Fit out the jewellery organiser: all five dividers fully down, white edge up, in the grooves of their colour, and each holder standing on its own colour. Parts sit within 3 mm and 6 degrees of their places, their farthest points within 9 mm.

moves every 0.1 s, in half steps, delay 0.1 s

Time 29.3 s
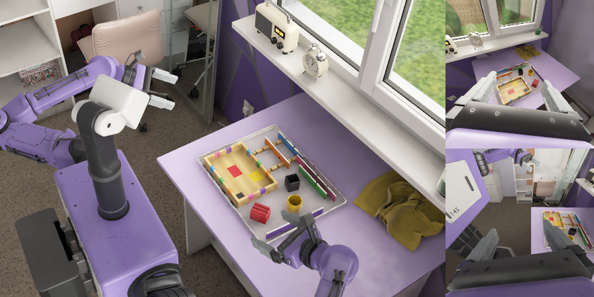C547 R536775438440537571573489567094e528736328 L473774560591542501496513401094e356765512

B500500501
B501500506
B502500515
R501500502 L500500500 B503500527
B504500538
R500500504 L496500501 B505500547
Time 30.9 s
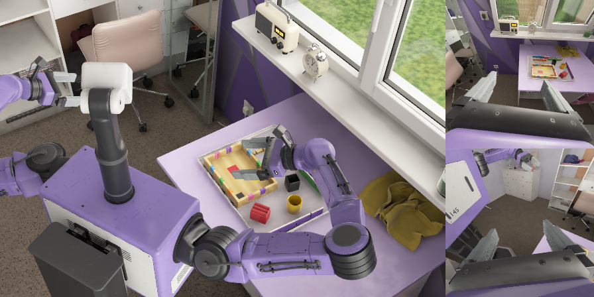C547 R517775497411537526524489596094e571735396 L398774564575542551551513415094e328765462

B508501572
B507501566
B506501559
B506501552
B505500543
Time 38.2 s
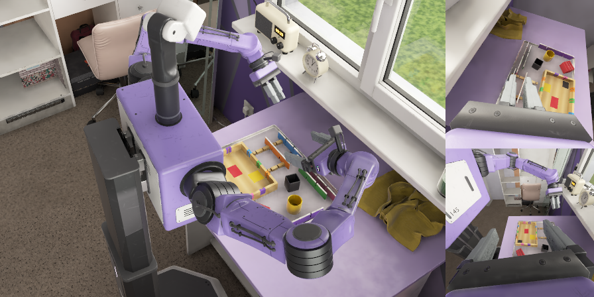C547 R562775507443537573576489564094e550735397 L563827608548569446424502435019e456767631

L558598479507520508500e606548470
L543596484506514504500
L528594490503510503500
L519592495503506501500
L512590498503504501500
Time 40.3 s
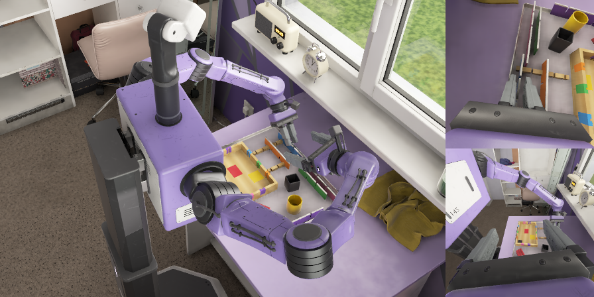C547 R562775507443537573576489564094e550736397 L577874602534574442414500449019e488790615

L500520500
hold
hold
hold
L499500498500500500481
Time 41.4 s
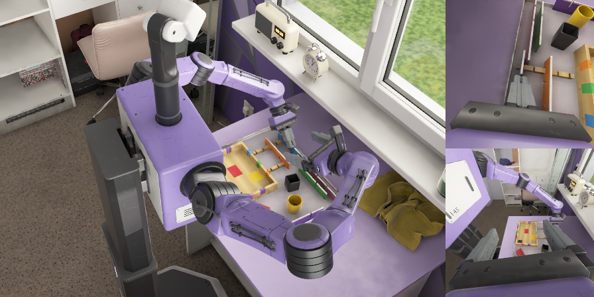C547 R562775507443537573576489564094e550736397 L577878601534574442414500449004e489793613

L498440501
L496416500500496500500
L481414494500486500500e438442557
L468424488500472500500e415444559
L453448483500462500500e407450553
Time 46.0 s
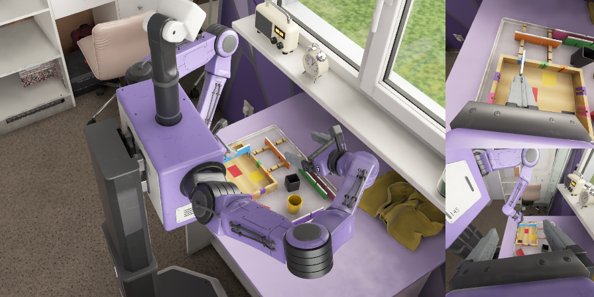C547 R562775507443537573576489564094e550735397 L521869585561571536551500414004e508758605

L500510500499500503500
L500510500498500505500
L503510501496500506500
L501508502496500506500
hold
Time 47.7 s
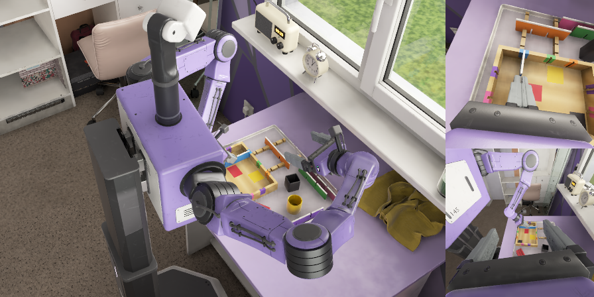C547 R562775506443537573576489564094e550735397 L521876585558574534551500414004e507764606

L500502500
L500500500
hold
hold
hold
L500500500500500500514
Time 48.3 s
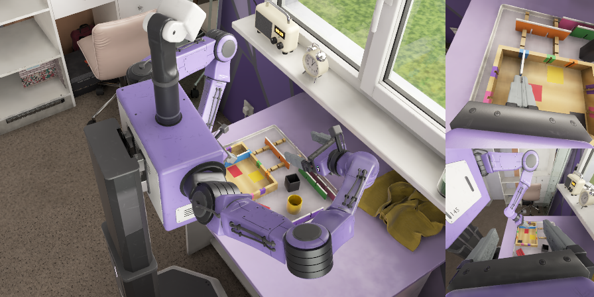C547 R562775507443537573576489564094e550735397 L521876585558574534551500414004e507764606

hold
hold
hold
L500492500
L500478500e502478499
L504454499500502500500e498454501
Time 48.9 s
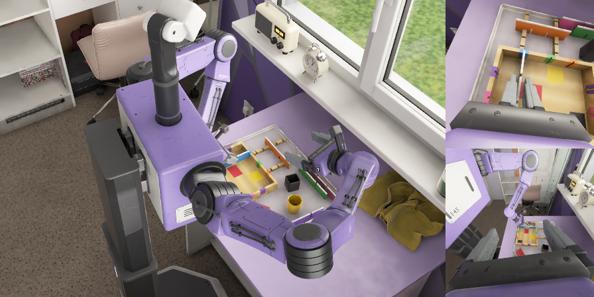C547 R562775507443537573576489564094e550735397 L521876585558574534551500414018e507764606

L510428498500506500500e491422505
L526422495499516503496
L548436491500528504500
L565460487498540505500
L575480485498546505500
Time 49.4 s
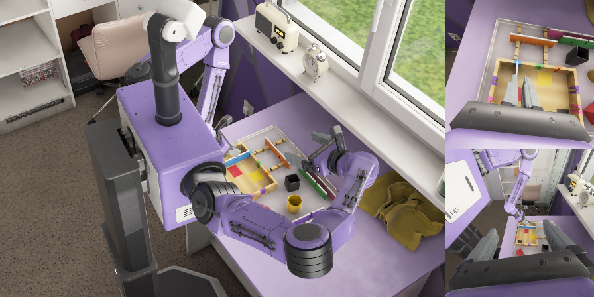C547 R562775507443537573576489564094e550735397 L525864584559575529544500410014e505750607

L579490484498548505500
L581496483498550507500e492464495
L579498484498550507500e497472491
L579500484498550507500
L577500484500548506500
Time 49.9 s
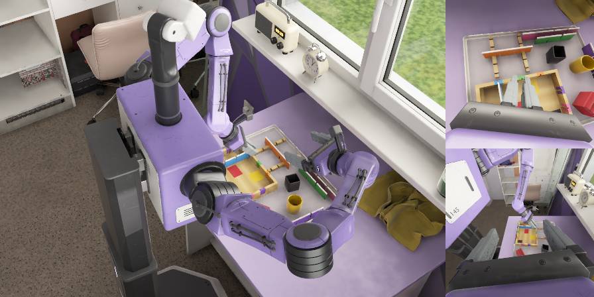C547 R562775507443537573576489564094e550735397 L540862581562578508513500401014e502741607

L577500484500548506500
L575500485500550506500
L575500483500550506500
L575500483502550506500
L575500483502550506500
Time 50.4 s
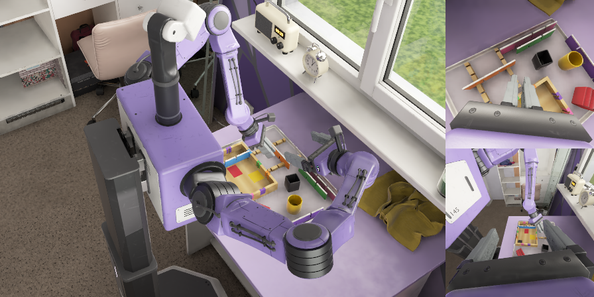C547 R562775507443537573576489564094e550735397 L556862577558581487478500402014e502740607

L574500486502548506500
L572500488502548506500
L572500488504548505500
L572500488504550505500
L572500488504550505500
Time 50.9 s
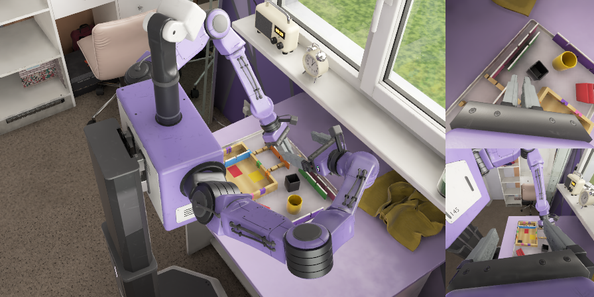C547 R562775507443537573576489564094e550735397 L572862574547583470446500416014e501748610

L573502490504548505500
L571506491506548504500
L569514490506546504500
L556524490503540503500
L538532494503528501500
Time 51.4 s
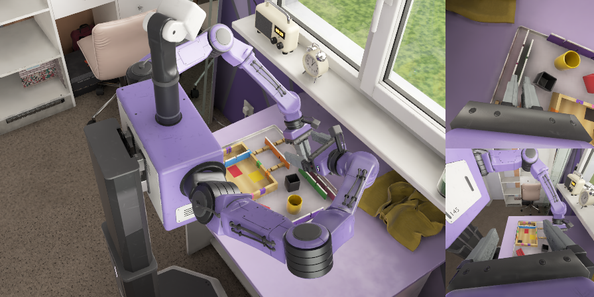C547 R562775507443537573576489564094e550735397 L587863572532586460421500439014e505763608

L522530496
L510520498502506499500
L504508499500502500500
hold
hold
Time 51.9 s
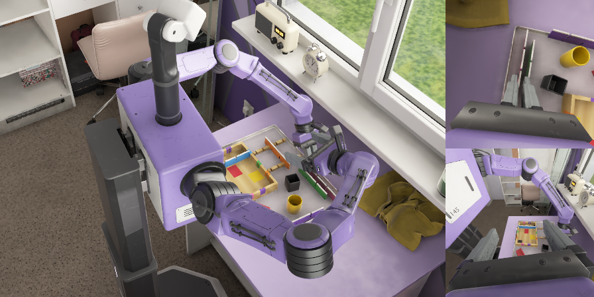C547 R562775507443537573576489564094e550735397 L592868571525587457414500449014e509772602

hold
L500510500e497510499
L500518500e499520496
L499524498
L501526497
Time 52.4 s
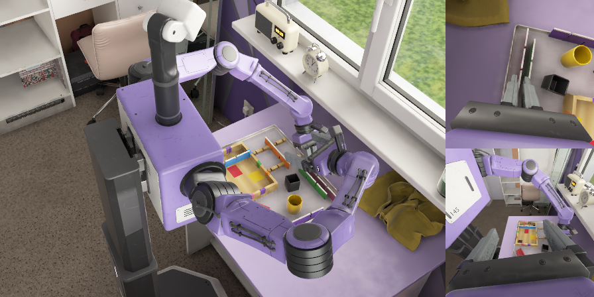C547 R562775507443537573576489564094e550735397 L592870571525586457414500449014e509774602

L502526499
L500524500
L501524502
L498526501
L500524500
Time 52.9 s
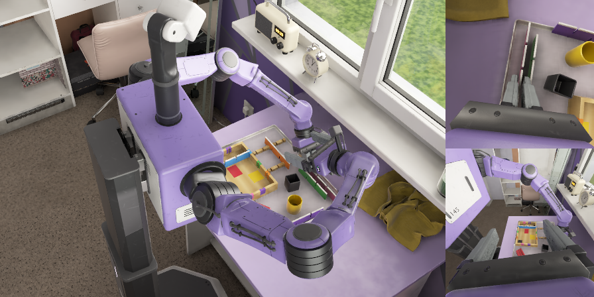C547 R562775507443537573576489564094e550735397 L592875571525586457414500449014e510778600

L499524498
hold
L500508500
hold
hold
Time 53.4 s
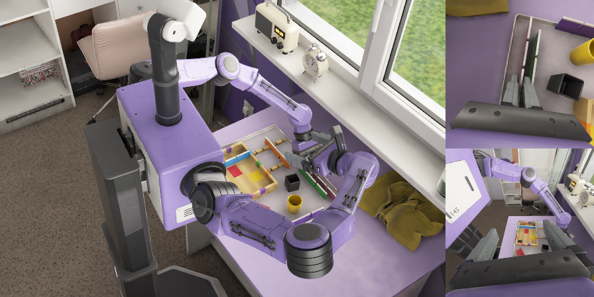C547 R562775507443537573576489564094e550735397 L592878571525586457414500449014e510781598

L500500500500500500487
hold
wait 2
L500498500
L500486500
L500470500
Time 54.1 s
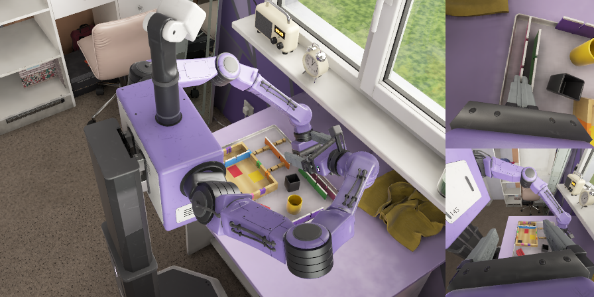C547 R562775507443537573576489564094e550735397 L592878571525587457414500449004e510781598

L498440501
L492416501
L468410501e473416555
L441418501
L407442502
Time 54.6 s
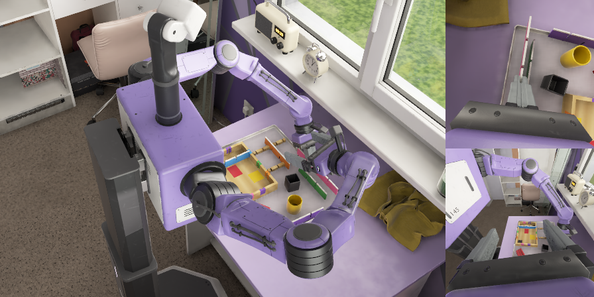C547 R562775507443537573576489564094e550735397 L591867571526587457414500449004e509771603

L386464502
L370484501
L366494500
L364498501e431452544
L364500501e428456541
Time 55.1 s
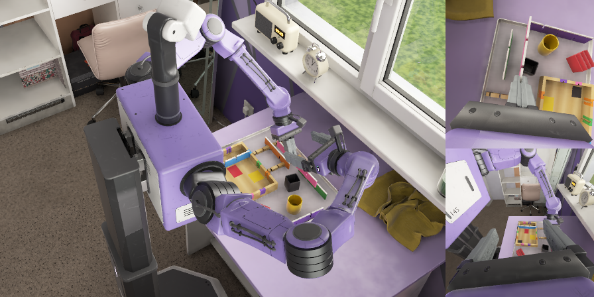C547 R562775507443537573576489564094e550735397 L569859571526586457414501449004e496755616

L364500501e433460533
L364502501e434460529
L364502501e436460523
L366502500e439462518
L372506500e447468513
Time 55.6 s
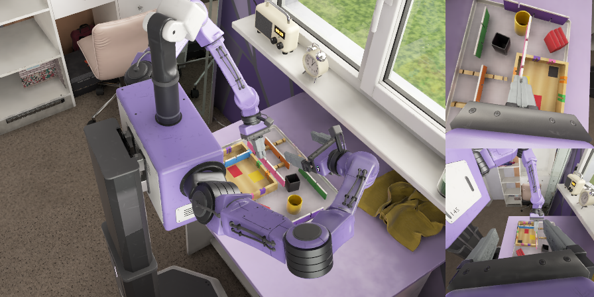C547 R562775507443537573576489564094e550735397 L542859572526586457414500449004e483746623

L383510500e455476510
L403520502e472490506
L428528501e484502508
L456536501e503520503
L477538500e511528502
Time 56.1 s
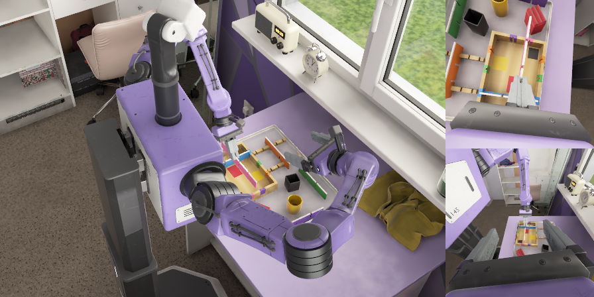C547 R562775507443537573576489564094e550735397 L520861572526586457414500449004e474742625

L490528502e513520500
Le506512500
hold
L500502500
hold
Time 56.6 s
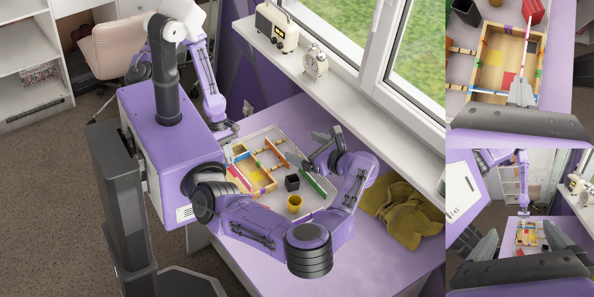C547 R562775507443537573576489564094e550736397 L517866572525586457414500449004e476745625

hold
L500502500503500501500
L499504503505500502500
L499506503506500504500
L498510501505500502500
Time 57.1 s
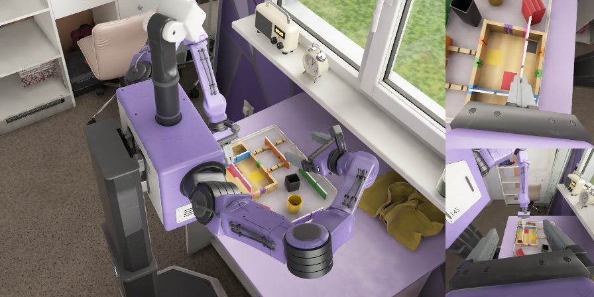C547 R562775507443537573576489564094e550736397 L517867572525587458414500449004e477745625

L500512500
L500512500
L500510500
L501510497
L501510497
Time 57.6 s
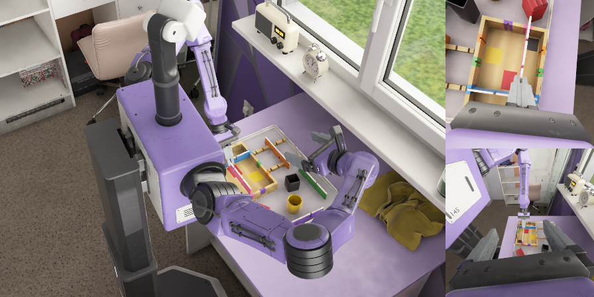C547 R562775507443537573576489564094e550736397 L517869572524588459414500450004e481745623

L502512499500500500500
L500512500497500499500
L499512503495500498500
hold
hold
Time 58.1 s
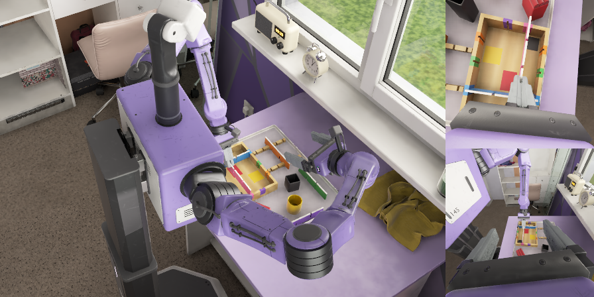C547 R562775506443537573576489564094e550736397 L517871572524588458414500450004e480748624

hold
hold
L500510500
L500520500
L500528500
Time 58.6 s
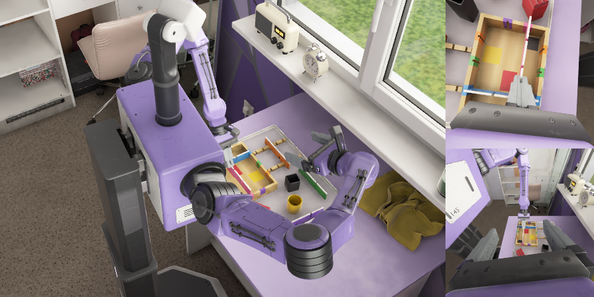C547 R562775506443537573576489564094e550736397 L517872572525587457414500450004e478750625

L500530500
L500530500
L500526500
hold
hold
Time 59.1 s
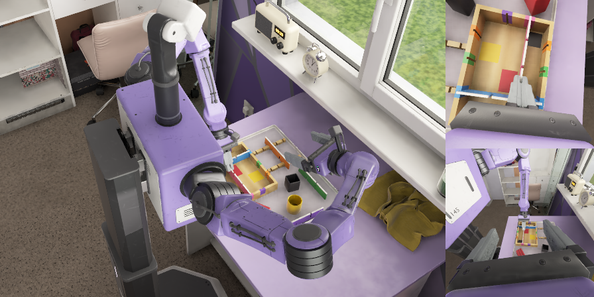C547 R562775506443537573576489564094e550736397 L517877572525587457414500450004e479754626

L500506500
L500502500
hold
hold
hold
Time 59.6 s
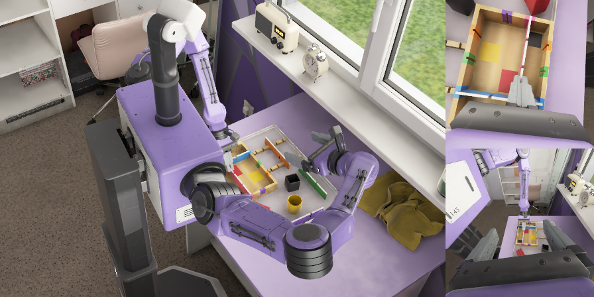C547 R562775507443537573576489564094e550736397 L517877572525587457414500450004e479755626

L500502500500500500514
hold
hold
hold
L500496500
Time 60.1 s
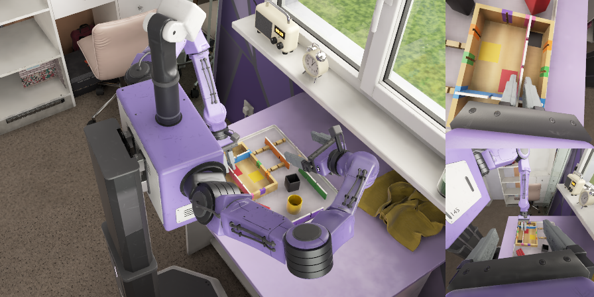C547 R562775507443537573576489564094e550736397 L517877572525587457414500450018e479755626

L498484501
L500468500
L506442500
L518424498497500499503
L550428490497500497500
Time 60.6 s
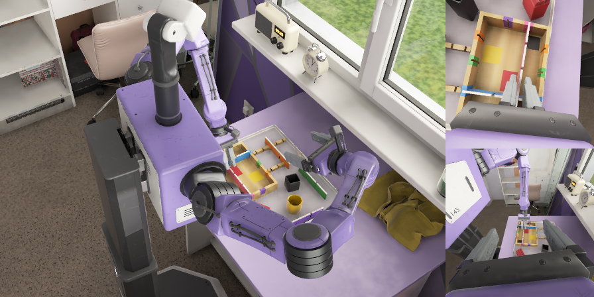C547 R562775507443537573576489564094e550736397 L518871572525587457414500450018e478751626

L584444484494500496500
L611468478492500496500
L627484479490500495500
L630492478490500495500e541552491
L632496477490500495500e545556488
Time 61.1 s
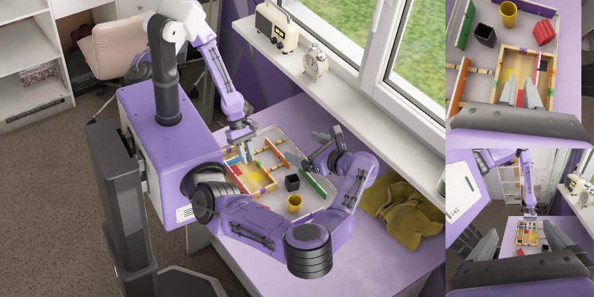C547 R562775507443537573576489564094e550736397 L536862569527584453414500450021e481747624

L632496477491498493500e546560485
L634498476491498493500
L634498476491498493500
L634498476491500493500
L634498476491500493500
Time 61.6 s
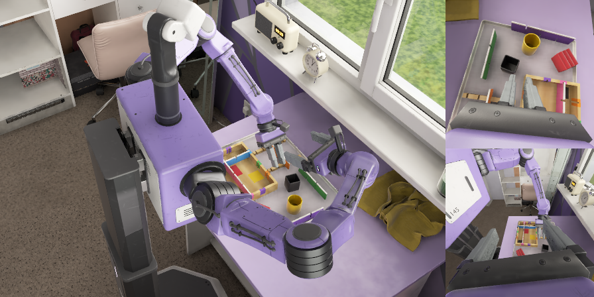C547 R562775507443537573576489564094e550735397 L563862564530580448414500449021e491759620

L632502477491500493500
L622510479492498495500
L608520482492498495500
L578530486
L549536493
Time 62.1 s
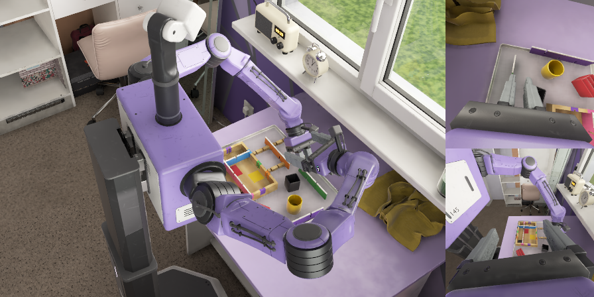C547 R562775507443537573576489564094e550735397 L588863560533575443414499449021e503771610

L522528496
hold
hold
hold
hold
L501514502e496520500
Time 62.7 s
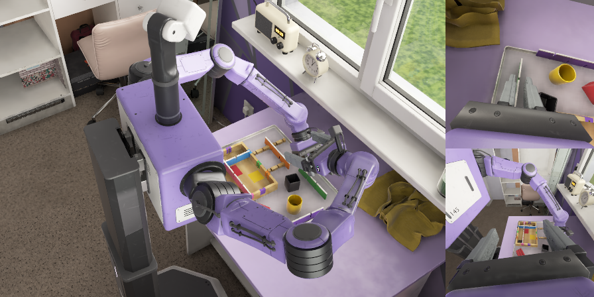C547 R562775507443537573576489564094e550735397 L592867559534575443414500449021e506778604

L499526503e496530495
L499540503e498538488
L500544500e501538480
L499546498e502536478
L500540500
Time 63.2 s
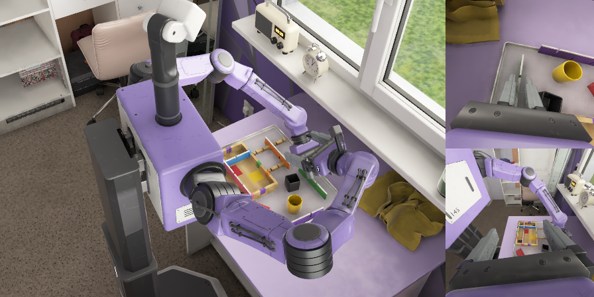C547 R562775507443537573576489564094e550736397 L592872559534575443414500449021e506783603

L500526500
hold
hold
hold
L500500500500500500480
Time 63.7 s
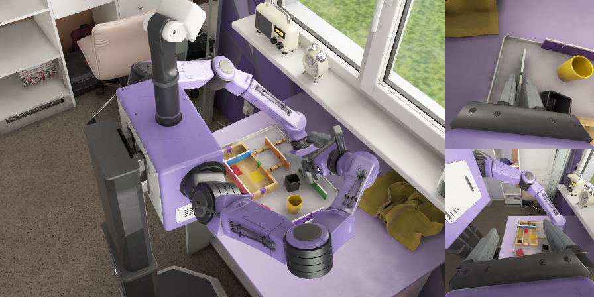C547 R562775507443537573576489564094e550735397 L592878559534575443414500449021e506787600

hold
hold
hold
L498498501
L500486500
L500470500
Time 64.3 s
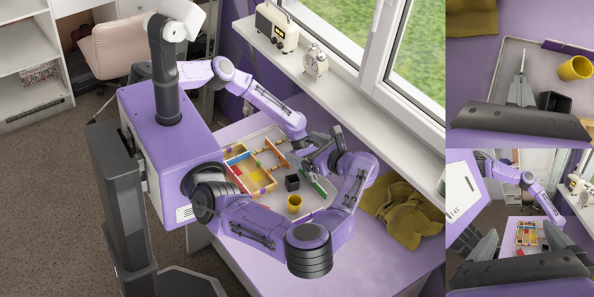C547 R562775507443537573576489564094e550735397 L592878559534575443414500449004e506787600

L500440500
L494418502500498500500
L480410503500486500500
L463420505500474500500
L449442506498462501500
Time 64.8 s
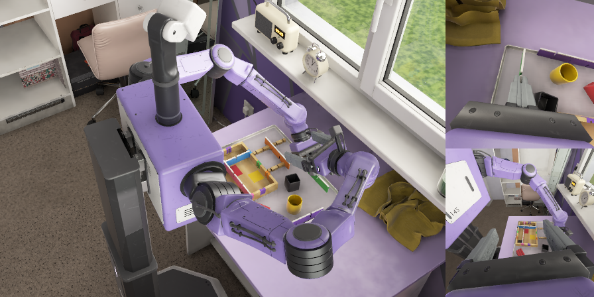C547 R562775507443537573576489564094e550735397 L592866559535575444415501447004e505777606

L441466507498458501500
L437484508498454501500
L435494509498452501500
L434498511500452500500
L435500513500452500500
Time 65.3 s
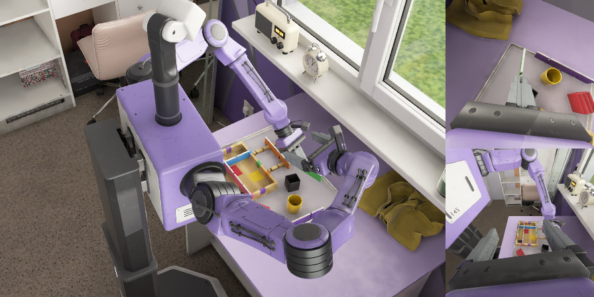C547 R562775507443537573576489564094e550735397 L580859561550574456434500425004e500759613

L435500513500452500500e511442479
L435500515500452500500
L433500516500452500500
L433500516500452500500
L433500514501452502500
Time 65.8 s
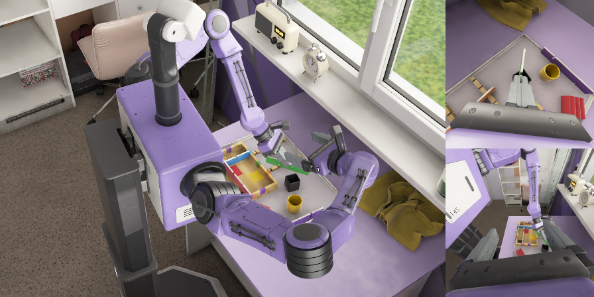C547 R562775507443537573576489564094e550735397 L567858563562574474462500407004e501747610

L432500512501452502500e514488480
L431500515503452501500
L431500515502452499500
L431502515502452499500
L430502513500452500500
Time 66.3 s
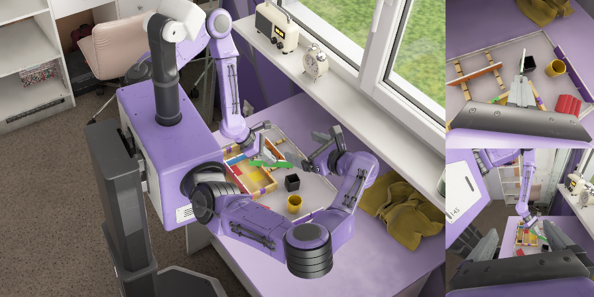C547 R562775507443537573576489564094e550736397 L553858566567574497495500400004e503745608

L430502513500450500500
L428500514500450500500e520520484
L428504514500452500500
L428508514500454500500
L436518511501458502500
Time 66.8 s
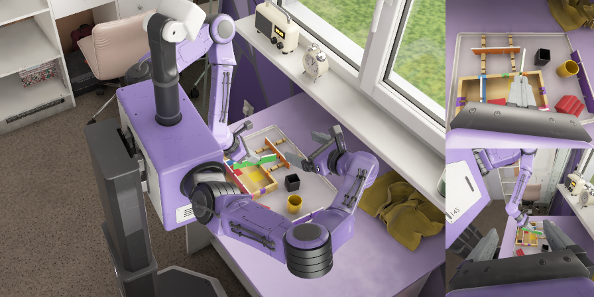C547 R562775507443537573576489564094e550736397 L539859569564574519529499404004e506749606

L446528509500464500500
L464536507500476500500
L480538503500486500500
L492528501
hold
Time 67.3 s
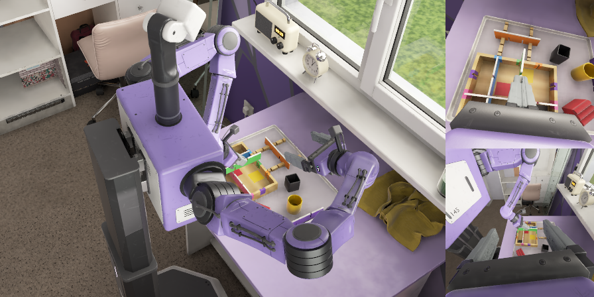C547 R562775507443537573576489564094e550736397 L529864570558574533550500413004e510758603

hold
hold
hold
L498502501503500497500
L498504501505500492500
L498508501
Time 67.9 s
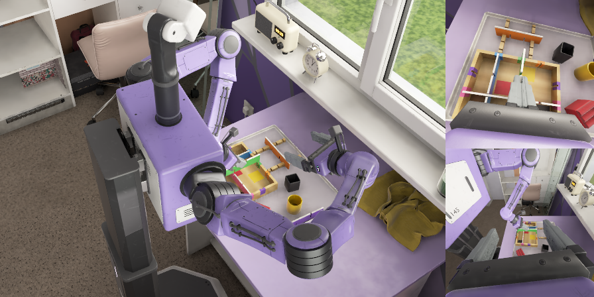C547 R562775507443537573576489564094e550736397 L528866570558574534551500414004e510760602

L500510500
L500512500
L500512500
L497512499
L497510499
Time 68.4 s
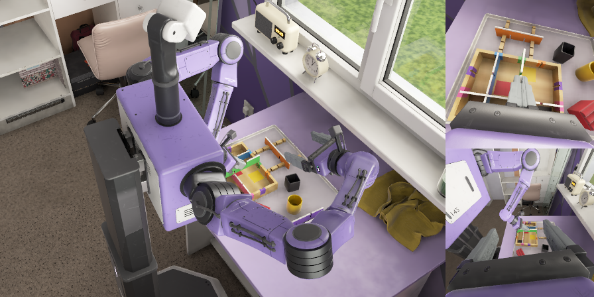C547 R562775507443537573576489564094e550736397 L528868570560571535551500414004e512763600

L497510499
L498510501499500503500
L500512500498500505500
L501512502496500506500
L501508502498500505500
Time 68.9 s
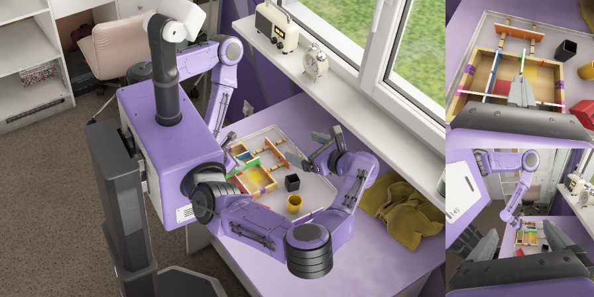C547 R562775507443537573576489564094e550736397 L528870570560572535551500414004e512764600

hold
hold
hold
L498512501
L498520501
L498528501e504520494
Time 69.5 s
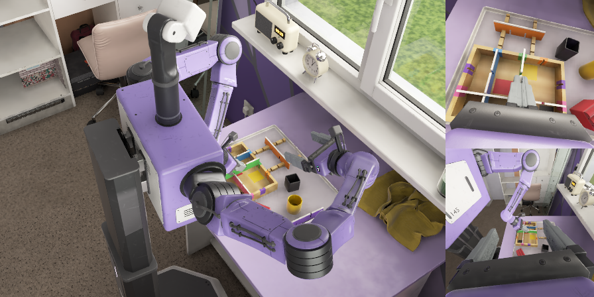C547 R562775506443537573576489564094e550736397 L528871570558574534551500414004e511764601

L498532501e505522492
L498530501
L498526501
L498518501
hold
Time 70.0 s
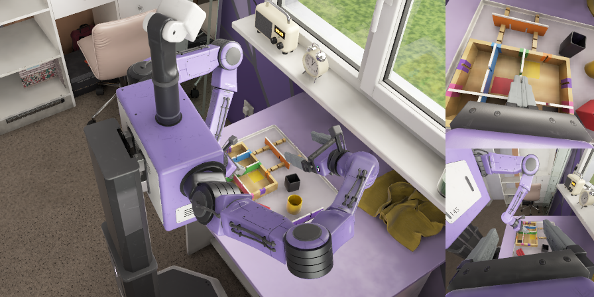C547 R562775506443537573576489564094e550735397 L528876570558574534551500414004e512768600

L498506501
L498502501
hold
hold
hold
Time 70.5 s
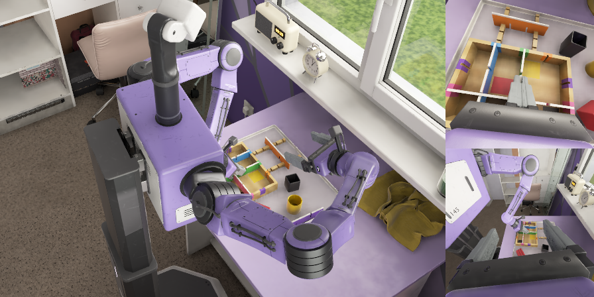C547 R562775507443537573576489564094e550735397 L528876570558574534551500414004e512769600

L498502501499500503514
hold
hold
L500498500500500500500
L500496500
